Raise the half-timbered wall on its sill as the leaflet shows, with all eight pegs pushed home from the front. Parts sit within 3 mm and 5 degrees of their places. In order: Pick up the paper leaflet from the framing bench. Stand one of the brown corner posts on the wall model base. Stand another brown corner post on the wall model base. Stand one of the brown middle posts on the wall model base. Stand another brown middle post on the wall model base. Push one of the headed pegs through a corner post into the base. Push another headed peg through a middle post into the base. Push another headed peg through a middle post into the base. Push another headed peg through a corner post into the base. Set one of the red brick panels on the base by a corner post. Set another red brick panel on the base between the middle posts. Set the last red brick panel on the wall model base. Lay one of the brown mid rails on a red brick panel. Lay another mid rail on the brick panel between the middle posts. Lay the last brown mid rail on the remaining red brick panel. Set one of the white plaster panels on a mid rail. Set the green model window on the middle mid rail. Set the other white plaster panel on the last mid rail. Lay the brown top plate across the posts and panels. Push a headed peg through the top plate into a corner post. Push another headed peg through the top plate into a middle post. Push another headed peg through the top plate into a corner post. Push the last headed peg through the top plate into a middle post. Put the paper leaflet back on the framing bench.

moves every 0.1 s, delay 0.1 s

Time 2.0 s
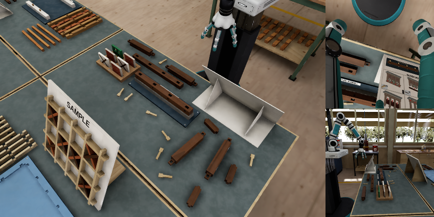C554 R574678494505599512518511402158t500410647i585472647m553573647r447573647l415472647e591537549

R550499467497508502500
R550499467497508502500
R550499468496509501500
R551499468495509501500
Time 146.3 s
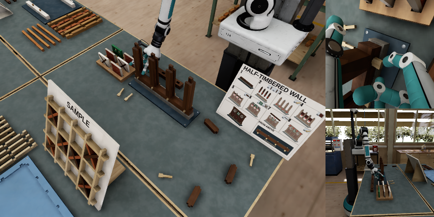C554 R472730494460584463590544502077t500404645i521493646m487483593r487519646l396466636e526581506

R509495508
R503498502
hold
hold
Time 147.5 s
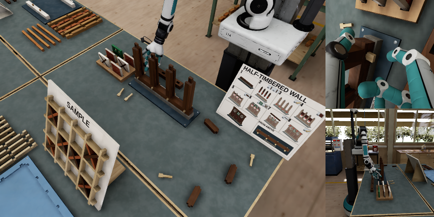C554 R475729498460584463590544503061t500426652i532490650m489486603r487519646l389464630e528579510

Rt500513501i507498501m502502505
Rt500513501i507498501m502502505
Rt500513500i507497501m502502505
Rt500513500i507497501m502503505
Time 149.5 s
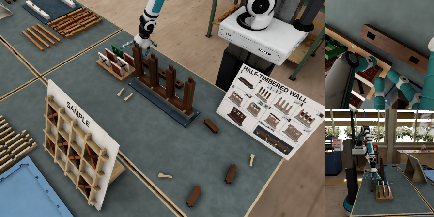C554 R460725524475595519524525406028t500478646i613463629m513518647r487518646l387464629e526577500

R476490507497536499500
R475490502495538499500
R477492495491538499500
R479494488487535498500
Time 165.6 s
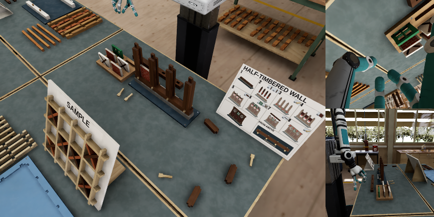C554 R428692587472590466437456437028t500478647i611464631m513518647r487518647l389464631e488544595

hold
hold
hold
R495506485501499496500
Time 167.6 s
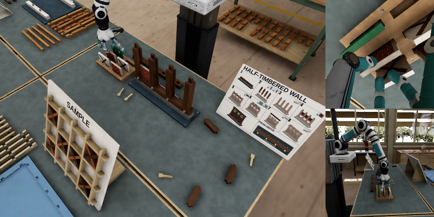C554 R411724532500600500432500427028t500478647i611464631m513518647r487518647l389464631e461575552

hold
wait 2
R500498502
hold
R501499501
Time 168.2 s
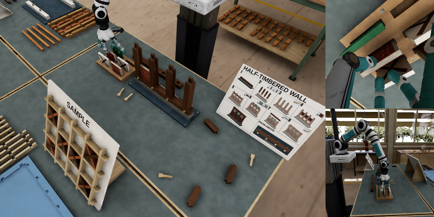C554 R411724533500600500431500427028t500478647i611464631m513518647r487518647l389464631e461575553

hold
hold
R501507500
R501514500
R501516500
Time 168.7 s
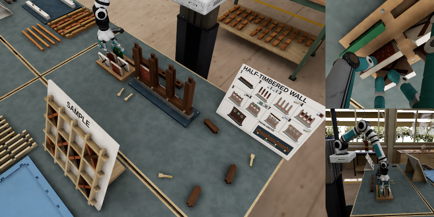C554 R411726532500600500432500427028t500478647i611464631m513518647r487518647l389464631e461576552

R500514500
R501511501
R501507501
hold
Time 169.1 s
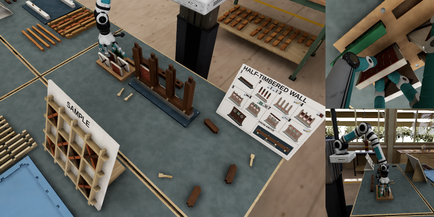C554 R411732532500600500432500427028t500478647i611464631m513518647r487518647l389464631e458581551

R500500500
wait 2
Rt500502500m499499500r501498500
Rt500505500m497496500r503496500
Rr503496500
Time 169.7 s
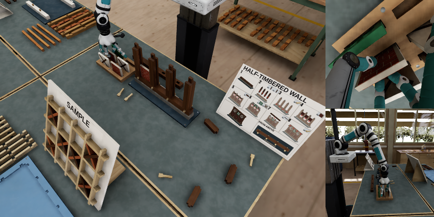C554 R411733532500600500432500427028t500479647i611464631m513518646r487518647l389464631e458581551

Rt500505500m497496500r504495500
Rt500505500m497496500r504495500
Rt500505500m497496500r504495500
Rt500505500m497495500r504495499
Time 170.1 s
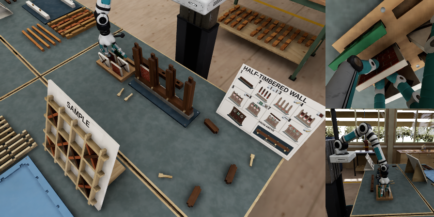C554 R411733532500600500432500427016t500485647i611464631m510514647r491513647l389464631e458581551

Rt500500499m497495500r501499499
Rt500503498i501500499m499498498r502496497
Rt500508496i499500500m497495496r504493496l501500500
Rt500513493i496501503m496493494r506491494l504501503
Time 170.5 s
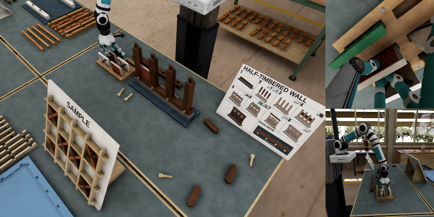C554 R411733532500600500432500427011t500486647i611464631m507511648r492511647l389464631e458581551

Ri494502505m495492495l506502505
Rt500512493i495502504r505491495l505502504
Ri497501502l503501502
Ri498501501l502501501
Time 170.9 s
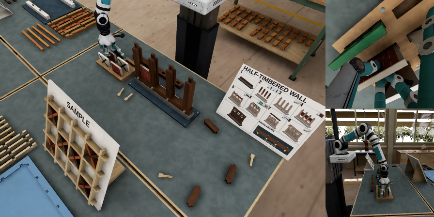C554 R411733532500600500432500427009t500488647i602467638m507511646r493511647l398467638e458581551

hold
R501496501
R501482501
R501465501
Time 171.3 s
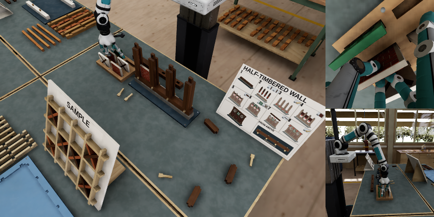C554 R411732532500600500432500427009t500488647i596469643m507511646r493511647l404469643e458581551

R501450500
R502443497500501500500
R508448483500502500500i504498497r504490495l496498497
R514457467500504499500
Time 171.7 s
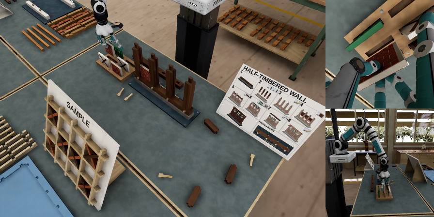C554 R411713532499600500431499428009t500488647i596469643m507511646r493511647l404469643e466567554

R517464455500506499500
R519468451499506499500
R522471452499505500500
R525472453499505500500
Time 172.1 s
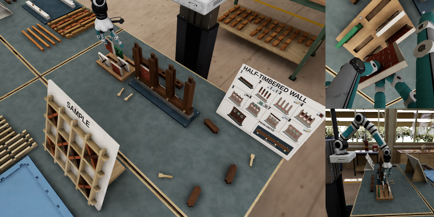C554 R418696514500600499426499433009t500488647i595469643m507511646r493510647l404469643e477558549

R529473455m496491495
R532473457499502499500
R536473459
R539473462
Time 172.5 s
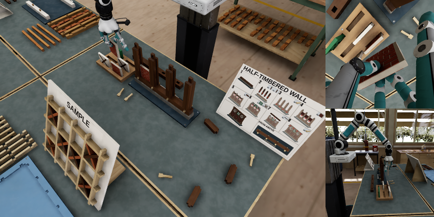C554 R430685493499600499422499437009t500487647i595469643m507511646r493510647l404469643e488553543

R542473466500498499500
R543472469500497499500
R544472471500497500500
R545472472500496500500m497491495r503490495
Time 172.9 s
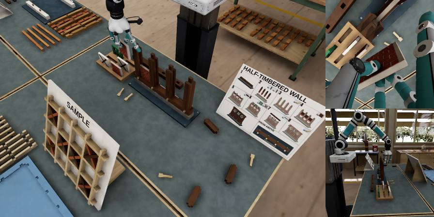C554 R448673477500600499423499436009t500487647i595469643m507511646r493510647l404469643e499548541

R547472474500496500500
R547473475500496500500
R549475476500496499500
R550478476499497499500
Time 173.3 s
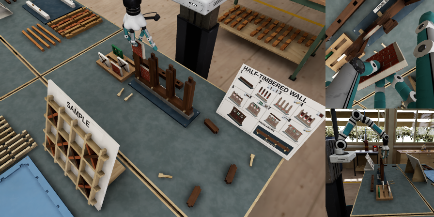C554 R469661464499600500427499431009t500487647i595469643m507510646r493510647l404469643e510544541

R548484480500497500500
R544490484500497499500
R533498489500498499500
R520505495
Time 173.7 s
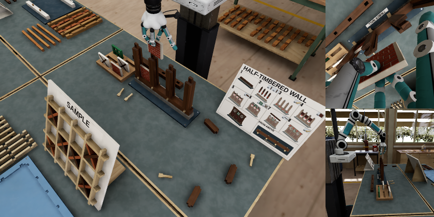C554 R490654454499600500431499428009t500487647i596469643m507510646r493510647l404469643e518543540

R509508499500499499500
R503507501
R500504502
hold
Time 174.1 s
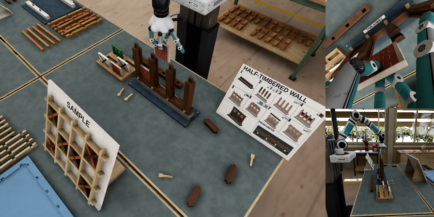C554 R495657453500600500432500427009t500487647i596469643m507510646r493510647l404469643e520544538

hold
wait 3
R499499502
Rr502489494
hold
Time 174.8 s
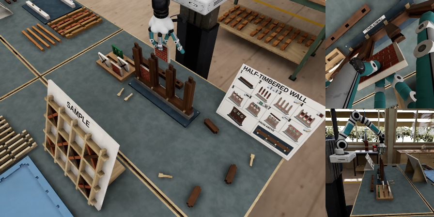C554 R495658453500600500432500427009t500487647i596469643m507510646r493510647l404469643e519544538

hold
R500505502501500502500
R500511501502499503500
R500515501502499502500
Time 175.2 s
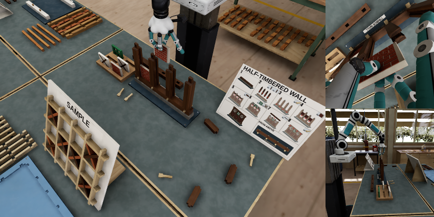C554 R495659453499600500432499427009t500487647i596469643m507510646r493510647l404468643e520544537

R500515501
R500513502
R500510502
R500509502m498491495r502490495
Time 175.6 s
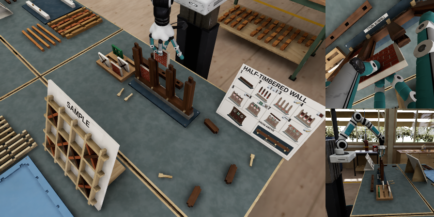C554 R495666452497600502432500426009t500487647i596469643m507510646r493510647l404468643e519547533

R500510502
R500516502
R500522502499500500500
R500528502496500503500
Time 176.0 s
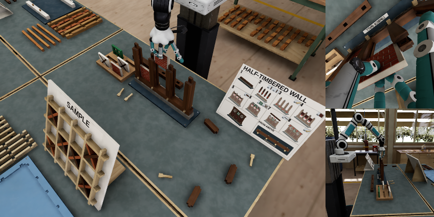C554 R495671453497600502432500426009t500487647i596469643m507510646r493510647l404468643e518548531

R500533503492500508500
R501535504489500511500
R502535504487500511500
R502530503488500510500
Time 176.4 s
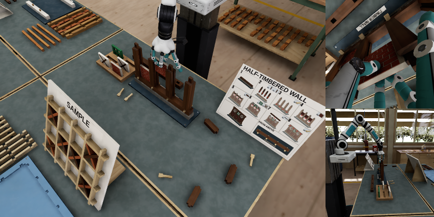C554 R495686453487599493433486427009t500488646i596469643m507511646r493510647l404468643e519551527

R502524502491500509500
R501519502492500507500
R501515502493500505500
R500513503494500505500
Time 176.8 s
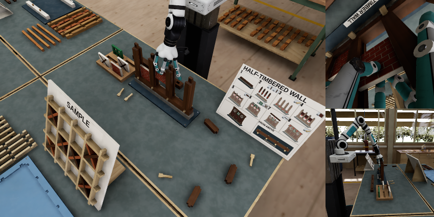C554 R495698453475594479436467430010t500489645i596469643m508512647r493512648l404468643e521554523

R500511501495500505500
R500512501495500504500m497488494r503487493
R500514501495500504500
R500519501
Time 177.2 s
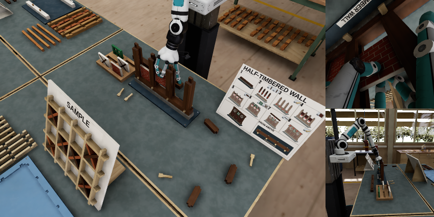C554 R496704453469591472438459433011t500489645i596469643m508513647r493512648l404468643e522557519

R499522500t500508496m496487493r503486493
R499518500
R499511501
R500506501499500501500
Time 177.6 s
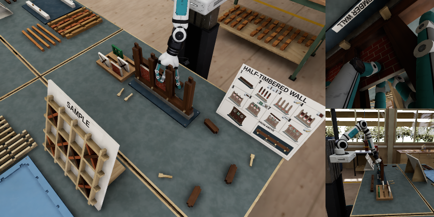C554 R496713453468590471439456434011t500490645i596469643m508513648r492513648l404468643e522563514

R499505501
hold
hold
Rt500507497m495487492r504485492
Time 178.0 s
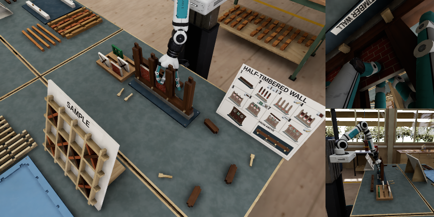C554 R496715453467590470439456434011t500490645i596468643m508513648r493513648l404468643e522565512

hold
R499499501500500500500t500505498i503499498m497490494r504489494l497499498
Rt500502499i501500499m499497498r501496498l499500499
Rt500499500i501500500m501500500r499500500l499500500
Rr499500500
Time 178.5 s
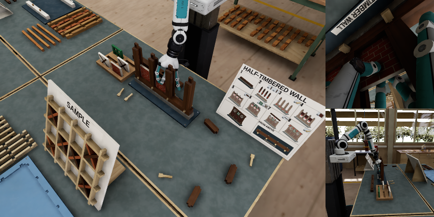C554 R496715453468590471439456434012t500489645i595469643m508514648r493514649l405469643e522565512

Rt500499500m501500500r499500500
R500499501t500499500m501500500
Rt500497500i502499499m502502499r497502499l498499499
Rt500492500i507498495m504504499r494505498l493498495
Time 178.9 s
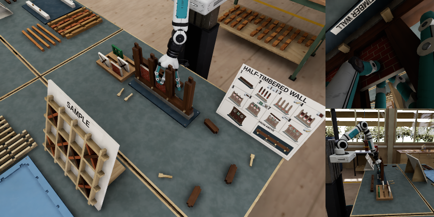C554 R496715453467590470439456434016t500487645i596469642m509515648r492515649l404468642e522565512

Rt500489501i509497493m504504499r494505498l491497493
Rt500492501i509497493m503502500r497503499l491497493
Rt500497501l493498494
Ri512496490r500499500l489497491
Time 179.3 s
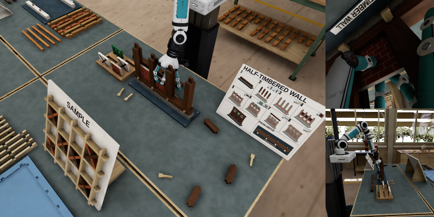C554 R495715453467590470439456434030t500477646i603466638m513518647r487519647l397466638e522565512

R500497502t500501500i508497493
R502483504t500501500i507498494
R506468508
R516460518
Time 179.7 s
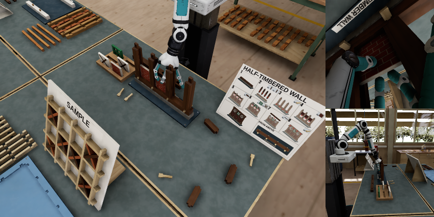C554 R496710454467590470439456434029t500478646i611464630m513518647r487518647l388464630e522563514

R523457528
R518456532501497501500
R506457532502495502500
R484463531505493505500
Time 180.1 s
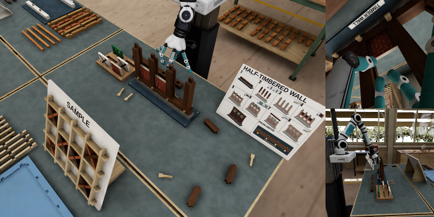C554 R504691465467589470442456432029t500478646i612464630m513518647r487518647l388464630e528548530

R464468530507493508500
R454474528509495509500
R450477526511498509500
R447479523512501508500
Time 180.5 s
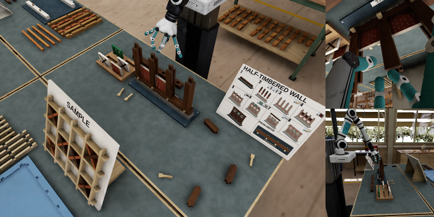C554 R489678477460588476453458422029t500478646i612464630m513518647r487518647l387464630e526539547

R445480518512503506500
R443481512511505503500
R441483506510506500500
R440488499507506496500
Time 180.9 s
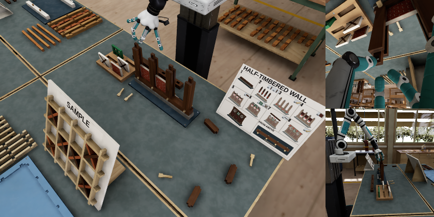C554 R465670484454589492452468418029t500478646i612464630m513518647r487518647l387464630e520538551

R440496495505506493500
R441508495502506491500
R444520498500505490500
R451531506500504489500
